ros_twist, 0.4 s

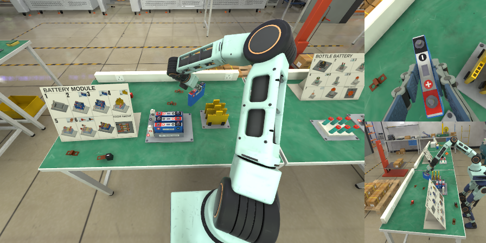R 670 18 960, 49 -43 -76, -67 -75 0, 26. Base. Camera -4 132 1488, 62 -3 -78, -4 -100 0

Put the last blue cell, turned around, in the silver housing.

twist: {linear: {x: -0.032, y: 0.054, z: 0.027}, angular: {x: -0.01, y: 0.02, z: 0.75}}
gripper: {position: 0.017}
cmd_vel: {linear: {x: 0.000, y: 0.000}, angular: {z: 0.000}}
